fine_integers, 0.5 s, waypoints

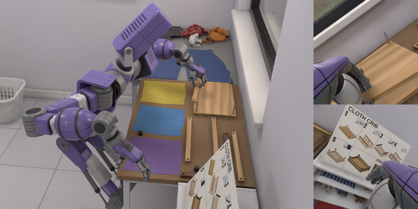R 336 -466 203, 0 0 -100, 100 0 0, 96, tips 15 -12 123, 21 106 124, 4 106 125, -13 107 122. L 354 450 89, 6 -3 -100, -98 -18 -6, 16, tips 15 -30 124, 24 -61 125, 7 -61 125, -10 -43 55. Base. Camera 766 -1519 1209, -27 80 -53, 94 33 3
33617,-46588,20289,22193,22218,-21,9600,1495,-1204,12306,2111,10565,12424,396,10633,12532,-1254,10669,12163,35434,45016,8936,-23914,20026,-1004,1582,1482,-3023,12417,2370,-6060,12538,717,-6149,12504,-987,-4331,5528,0,0,0

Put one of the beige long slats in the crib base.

33610,-46594,20259,22192,22219,-21,9600,1492,-1200,12307,2112,10562,12425,393,10631,12533,-1256,10666,12164,35438,45048,10715,-24095,19669,-911,150,1816,-4659,11918,2237,-5169,12187,579,-5424,12210,-985,-4287,5569,-1,1,0
